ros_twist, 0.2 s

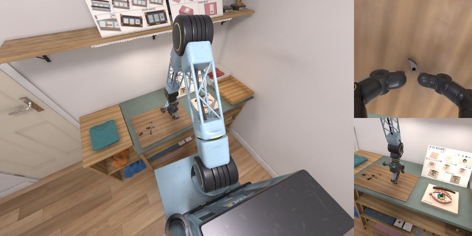R 629 -19 47, 0 0 -100, 95 31 0, 16, tips 0 -22 158, 30 126 156, 0 17 160, -30 120 162. Camera 8 177 903, 55 -21 -81, -36 -93 0

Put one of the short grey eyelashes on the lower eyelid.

twist: {linear: {x: -0.001, y: -0.006, z: -0.058}, angular: {x: 0.00, y: 0.00, z: 0.11}}
gripper: {position: 0.015}
thumb: {thumb_x: 0.000, thumb_y: 0.005, thumb_z: -0.002}
index: {index_x: 0.000, index_y: -0.005, index_z: 0.002}
middle: {middle_x: 0.000, middle_y: 0.001, middle_z: -0.006}
ring: {ring_x: 0.000, ring_y: 0.000, ring_z: 0.000}
